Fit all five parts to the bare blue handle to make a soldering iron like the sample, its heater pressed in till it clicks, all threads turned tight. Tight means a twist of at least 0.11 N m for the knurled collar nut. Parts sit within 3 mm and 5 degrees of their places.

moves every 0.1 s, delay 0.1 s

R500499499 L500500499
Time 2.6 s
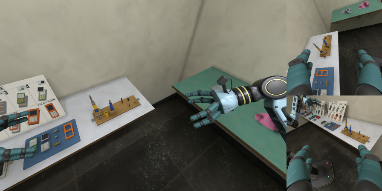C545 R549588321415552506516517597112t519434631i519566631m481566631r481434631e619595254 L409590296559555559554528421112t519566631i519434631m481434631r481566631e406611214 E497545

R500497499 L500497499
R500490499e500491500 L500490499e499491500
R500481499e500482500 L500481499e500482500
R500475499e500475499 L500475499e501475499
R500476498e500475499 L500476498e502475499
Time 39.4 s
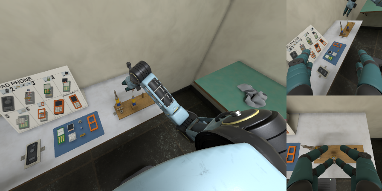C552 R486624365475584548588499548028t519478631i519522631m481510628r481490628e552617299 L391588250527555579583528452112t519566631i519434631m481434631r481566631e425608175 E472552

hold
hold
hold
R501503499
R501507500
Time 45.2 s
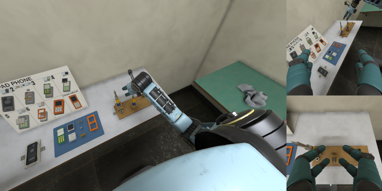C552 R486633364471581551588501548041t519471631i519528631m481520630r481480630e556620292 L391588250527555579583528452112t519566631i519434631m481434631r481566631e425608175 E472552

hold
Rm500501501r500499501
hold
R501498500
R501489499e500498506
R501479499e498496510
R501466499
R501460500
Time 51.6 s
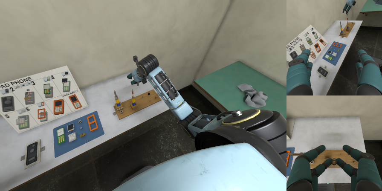C552 R493622375473583550588500547041t519471631i519528631m481511629r481489629e555615302 L391588250527555579583528452112t519566631i519434631m481434631r481566631e425608175 E472552

R482491474
R489497483
hold
hold
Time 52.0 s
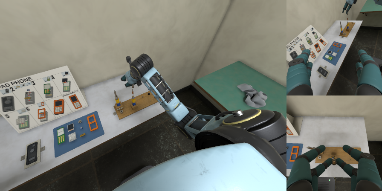C552 R486616365472583548586499551041t519471631i519528631m481511629r481489629e551615302 L391588250527555579583528452112t519566631i519434631m481434631r481566631e425608175 E472552

hold
hold
R501506499
R501512499
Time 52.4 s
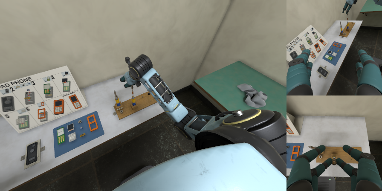C552 R485616364472583548586499551041t519471631i519528631m481511629r481489629e550615301 L391588250527555579583528452112t519566631i519434631m481434631r481566631e425608175 E472552

R501518499
R501519500
R501518500
R501514500
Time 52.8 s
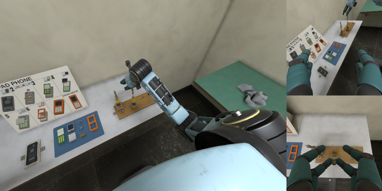C552 R485622364472583548586499551041t519471631i519528631m481511629r481489629e552616299 L391588250527555579583528452112t519566631i519434631m481434631r481566631e425608175 E472552

R501509499
hold
hold
hold
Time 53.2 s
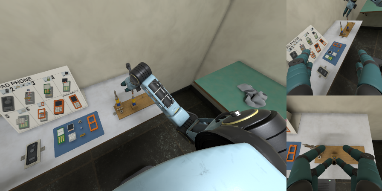C552 R485625364472583548586499551041t519471631i519528631m481511629r481489629e553617298 L391588250527555579583528452112t519566631i519434631m481434631r481566631e425608175 E472552

hold
R502507500
R502515500
R502523500e509503493
R501527499e510504492
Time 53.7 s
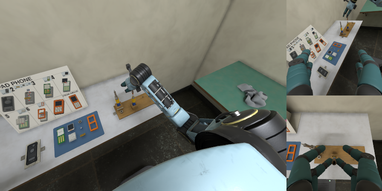C552 R485626364472583548586499551041t519471631i519528631m481511629r481489629e553618297 L391588250527555579583528452112t519566631i519434631m481434631r481566631e425608175 E472552

R501525499
R501520499
R501513499
hold
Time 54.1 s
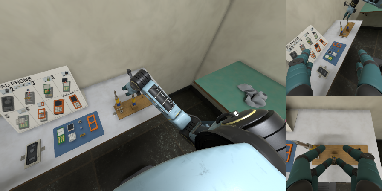C552 R485634364472583548586499551041t519471631i519528631m481511629r481489629e556619295 L391588250527555579583528452112t519566631i519434631m481434631r481566631e425608175 E472552

hold
hold
Rt500505500i500496500m500504500r500496500
Rm500505500r500495500
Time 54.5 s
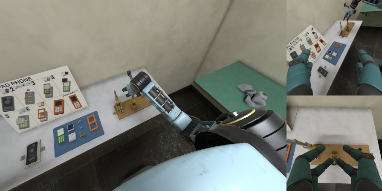C552 R485636364472583548586499551041t519471631i519528631m481511629r481489629e556619294 L391588250527555579583528452112t519566631i519434631m481434631r481566631e425608175 E472552

Rm500510503r500490503
Rm500510503r500490503
Rm500510502r500490502
Rm500510502r500490502
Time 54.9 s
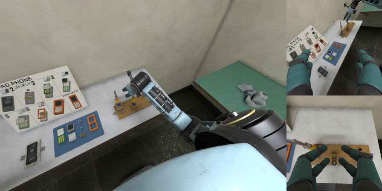C552 R485636364472583548586499551032t519476631i519525631m481521631r481479631e556619294 L391588250527555579583528452112t519566631i519434631m481434631r481566631e425608175 E472552

Rm500510502r500490502
Rm500510501r500490501
Rm500510501r500490501
Rm500510500r500489500
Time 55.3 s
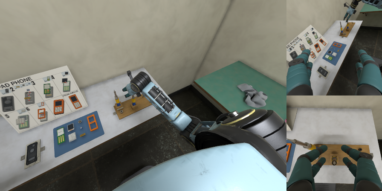C552 R485636364472583548586499551032t519476631i519524631m481532633r481468633e556619294 L391588250527555579583528452112t519566631i519434631m481434631r481566631e425608175 E472552

Rm500511500r500489500
Rm500511500r500490500
Rm500510499r500490499
Rm500509499r500492499
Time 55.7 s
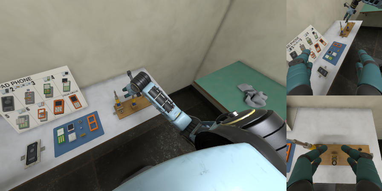C552 R485636364472583548586499551032t519476631i519524631m481543633r481457633e556619294 L391588250527555579583528452112t519566631i519434631m481434631r481566631e425608175 E472552

R501498500m500507498r500493498
R502489499
R502478498500499500500m500503499r500497499
R502463496500498500500
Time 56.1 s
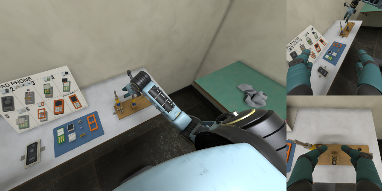C552 R485635364472583548586499551032t519476631i519524631m481552631r481448631e556619294 L391588250527555579583528452112t519566631i519434631m481434631r481566631e425608175 E472552

R500454494499495500500
R495457490497486499500
R487466485495475497500
R477479478493459493500
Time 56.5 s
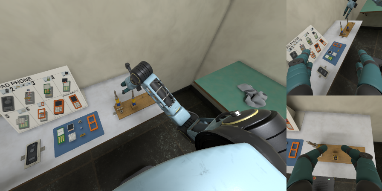C552 R485623363470584545583500555032t519476631i519524631m481553631r481447631e553617298 L391588250527555579583528452112t519566631i519434631m481434631r481566631e425608175 E472552

R468489471492445491500
R462497466493434488500
R460501463494428487500e482470537
R461508464497426486500e480465538
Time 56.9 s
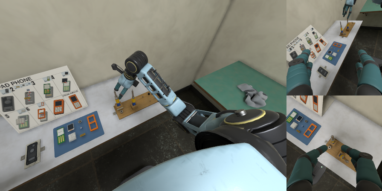C552 R474619352461591516536499593032t519476631i519524631m481553631r481447631e549612306 L391588250527555579583528452112t519566631i519434631m481434631r481566631e425608175 E472552

R464515467499425486500e479460538
R467525473502425487500e473462530
R471534480505426488500
R473541485507426489500
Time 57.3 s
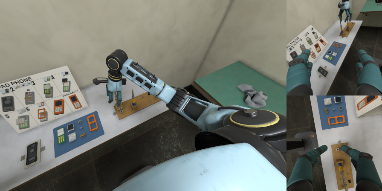C552 R462624341476596489456499590032t519476631i519524631m481553631r481447631e542601318 L391588250527555579583528452112t519566631i519434631m481434631r481566631e425608175 E472552

R476546489510426491500
R479549492512426494500
R482552496513429496500
R487553502512437499500
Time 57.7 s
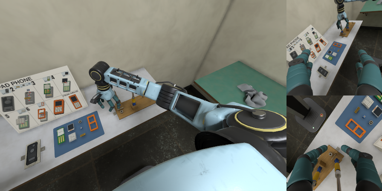C552 R454639338496599488405500530032t519476631i519524631m481553631r481447631e530593320 L392589250527555579583528452112t519566631i519434631m481434631r481566631e425609175 E472552

R493553508510449500500
R498550512508463501500
R502544512506476501500
R503537508504486501500
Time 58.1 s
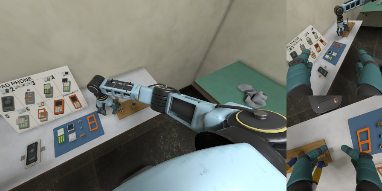C552 R451656340501600497403500476032t519476631i519524631m481553631r481447631e523592317 L392588250527555579583528452112t519566631i519434631m481434631r481566631e425609175 E472552

R503530505502493501500
R502520502
R502511500
hold
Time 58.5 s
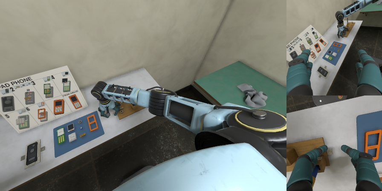C552 R452664342501600499405500468032t519476631i519524631m481553631r481447631e521593314 L392588250527555579583528452112t519566631i519434631m481434631r481566631e425609175 E472552

hold
hold
hold
R496504500500504500500
R491510500500507500500
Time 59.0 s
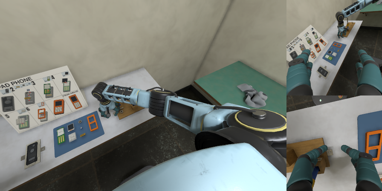C552 R452666342500600500405500467032t519476631i519524631m481553631r481447631e521594314 L392588250527555579583528452112t519566631i519434631m481434631r481566631e425609175 E472552

R491515500500507500500
R495518499
R499517499
R501513499
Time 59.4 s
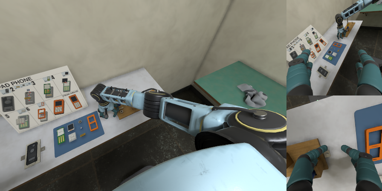C552 R449670342501600499404500474032t519476631i519524631m481553631r481447631e515592311 L392589250527555579583528452112t519566631i519434631m481434631r481566631e425609175 E472552

R504508500
R507503499
R511501499
R514500499
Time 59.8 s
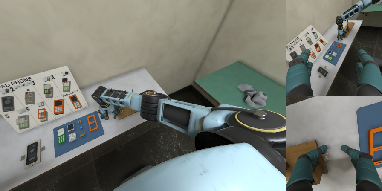C552 R450673342501600499403500474032t519476631i519524631m481553631r481447631e514592309 L392588250527555579583528452112t519566631i519434631m481434631r481566631e425609175 E472552

R516500499
R516500499
hold
R507499499
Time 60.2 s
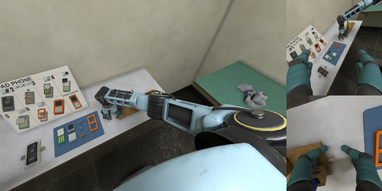C552 R454673342500600500403500474032t519476631i519524631m481553631r481447631e520596312 L392588250527555579583528452112t519566631i519434631m481434631r481566631e425609175 E472552

hold
hold
hold
hold
